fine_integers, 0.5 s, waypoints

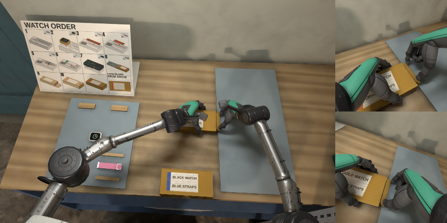R 622 -325 35, -14 34 -93, 97 -12 -19, 34, tips 15 13 125, 15 80 125, 6 43 75, -10 40 66, -21 39 60. L 623 -247 29, -5 -48 -88, -99 10 0, 85, tips 15 8 123, 21 -92 126, 4 -91 126, -12 -90 122, -28 -95 107. Base. Camera 186 -154 907, 47 4 -88, 6 -100 -2
62206,-32485,3452,-21116,-18045,-1737,3418,1481,1259,12469,1500,8018,12548,623,4338,7476,-1012,4012,6627,-2111,3904,5978,62267,-24688,2906,18338,-20268,4651,8518,1481,833,12342,2110,-9229,12640,377,-9142,12558,-1207,-9018,12234,-2787,-9475,10720,0,0,0

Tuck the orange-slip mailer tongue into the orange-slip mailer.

62238,-31814,3098,-21306,-17953,-1873,3153,1664,1556,12474,1462,8013,12516,631,4363,7428,-1021,4020,6548,-2115,3906,5924,62249,-24832,2766,18294,-20178,4638,7015,1189,-3164,12441,2082,-7472,12650,469,-8115,12510,-1127,-8513,12237,-2862,-9034,10886,-5,-5,-1
